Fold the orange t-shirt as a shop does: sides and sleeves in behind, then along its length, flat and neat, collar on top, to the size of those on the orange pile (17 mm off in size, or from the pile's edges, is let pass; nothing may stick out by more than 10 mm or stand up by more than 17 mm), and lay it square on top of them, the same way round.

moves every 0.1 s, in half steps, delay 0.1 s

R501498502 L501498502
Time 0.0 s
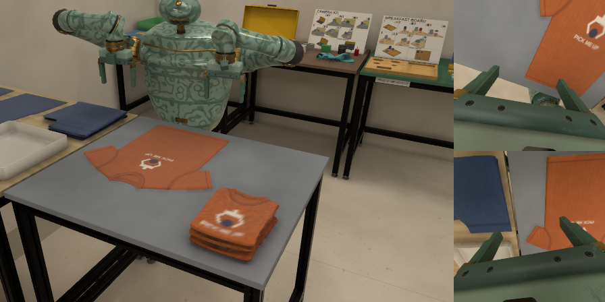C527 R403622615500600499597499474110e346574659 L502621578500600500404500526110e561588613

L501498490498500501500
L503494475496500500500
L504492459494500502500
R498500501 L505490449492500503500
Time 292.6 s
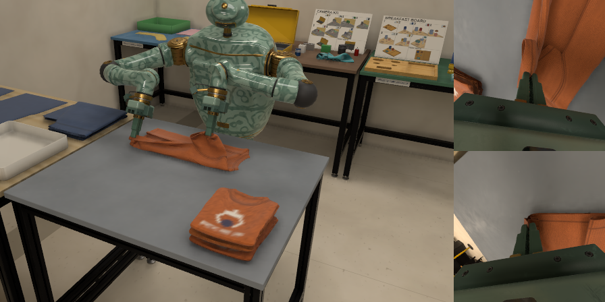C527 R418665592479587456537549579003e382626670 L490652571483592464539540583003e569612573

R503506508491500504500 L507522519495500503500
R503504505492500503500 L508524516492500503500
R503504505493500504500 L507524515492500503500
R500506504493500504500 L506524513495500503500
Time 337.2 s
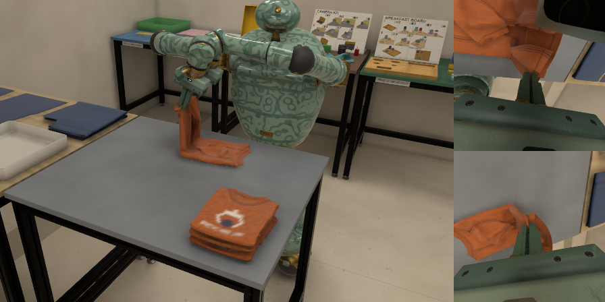C527 R466628576468594511412466533004e444585629 L477628605467594512412465533002e562583572

B500503500
R499498503 L498498501
R499500503 L498498501
hold
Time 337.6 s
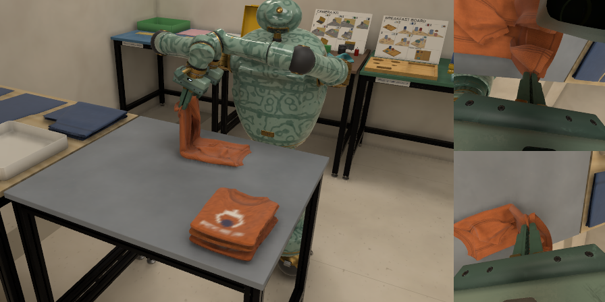C527 R466628576468594511412466533004e445585630 L477628605467594512412465533002e562583572

hold
hold
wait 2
R515498497502500503500 L515498497502500503500
R531498492504500507500e531472482 L531498492503500508500
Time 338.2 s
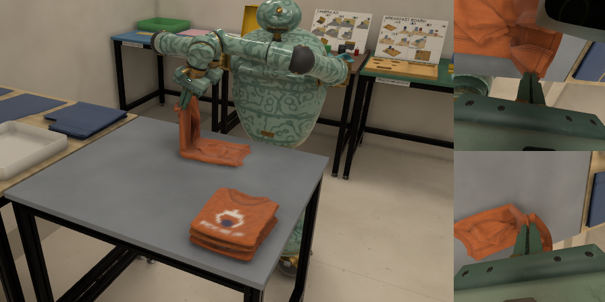C527 R466628576468594511412466533004e445585630 L477628605467594512412465533002e562583572

R541500486505500511500e544462476 L542500487504500509500
R545502485503500512500e551468472 L545504485504500509500
R547508484503500512500e559470469 L547510484505500511500
R549512483503500512500e562478467 L550512482505500511500
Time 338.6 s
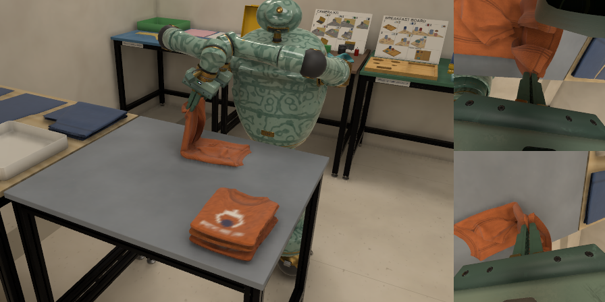C527 R474628573461591514414459531004e454579624 L485628602461591514415459532002e572585565

R553516482503500512500 L555516481505500511500
R553520482504500514500 L555522481506502513500
R553526482504500514500 L551528484506502513500
R551532484504500514500 L550532485504500514500
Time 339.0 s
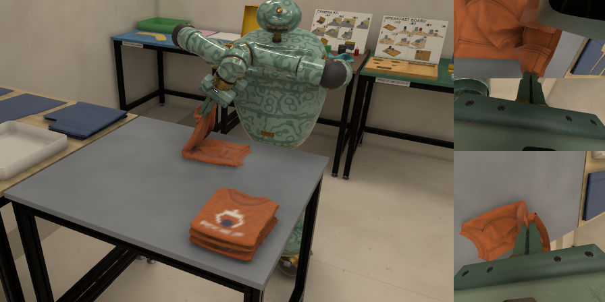C527 R486633568451585518420448530004e472577614 L498633597451585518420448530002e591594555

R546534487504500514500 L547534484504500514500
R542536487504500514500 L542538485506500513500
R537540488505500511500 L537540488504500509500
R534540490503500508500 L534540490502500506500
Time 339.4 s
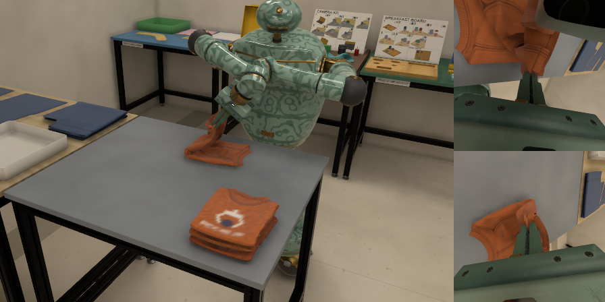C527 R495640565444580521425440528004e483581609 L506640594443580521425440528002e603603552

R528540492500498504500 L528540492502500503500
R523538492499498503500 L523538495502500503500
R520534494499500503500 L518536495502500503500
R515528497501500502500 L516530495
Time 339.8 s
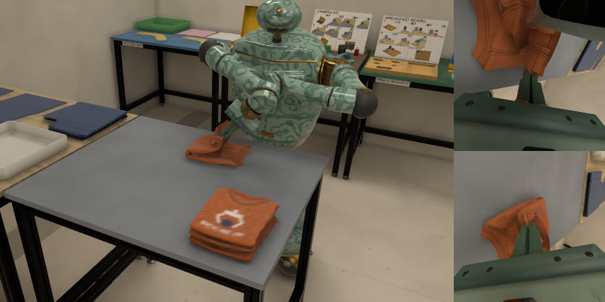C527 R502649563440577522428436527004e491588605 L513649592440577522428436527002e612612551

R507516500501500502500 L508516497499500503500
L501504502
R500500500
hold
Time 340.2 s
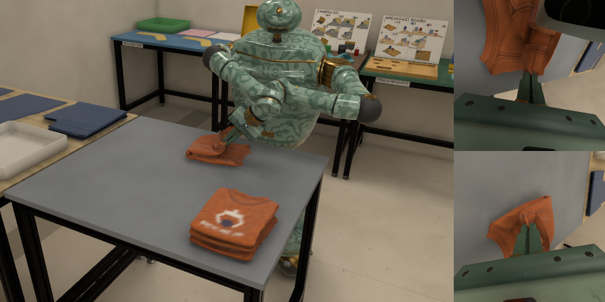C527 R504653562439576523429435527004e494592604 L515653591439576523429435527002e616616552

hold
hold
R499498503
hold
R498498501 L498500501 B500501500
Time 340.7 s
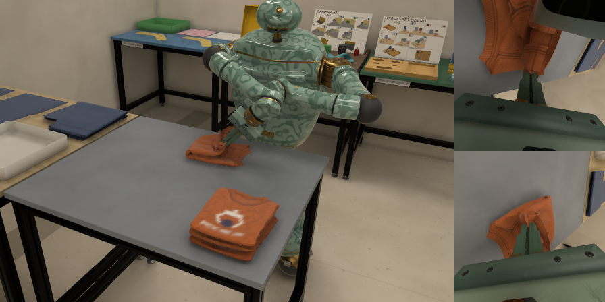C527 R504653562439576523429435527004e494592604 L515653591439576523429435527002e616615552

R495498503 L495500503 B500502500
R493498504 L493498504 B500504500
R490500507 L490498507 B500506500
R488500508 L487498506 B500507500
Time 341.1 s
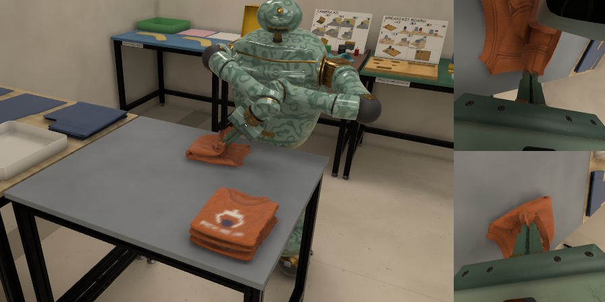C527 R503653562439576523429435527004e494591604 L514653591439576523429435527002e615615551

R484498508 L485500507 B500508500
R482498509 L482500509 B500510500
R480498510 L480498510 B500512500
R479498511 L479498511 B500512500
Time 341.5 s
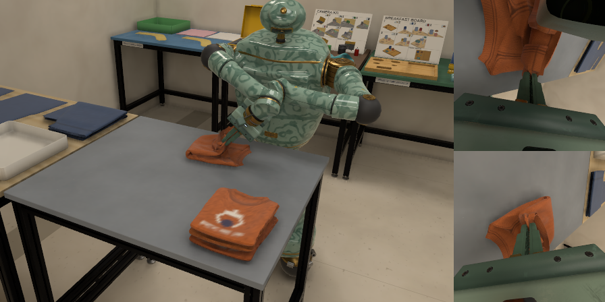C527 R503653562439576523429435526004e493590603 L514653591439576523429435527002e614615549

R477498512 L477498512 B500513500
R473498513 L474498515 B500514500
R474498512 L473498513 B500515500
R474498515 L473500513 B500516500
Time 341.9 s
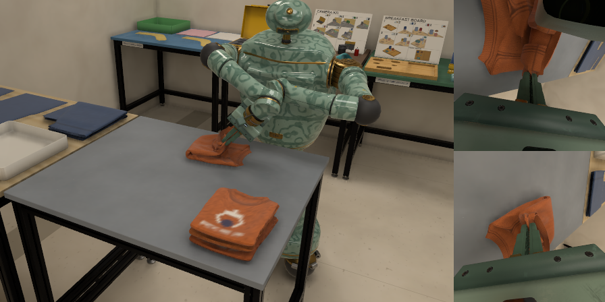C527 R503653562439576523429435527004e492589602 L514653591439576523429435527002e613615547

R472498516 L473500513 B500516500
R471500514 L472498516 B500516500
R471500514 L472498516 B500516500
R471498514 L471498514 B500516500
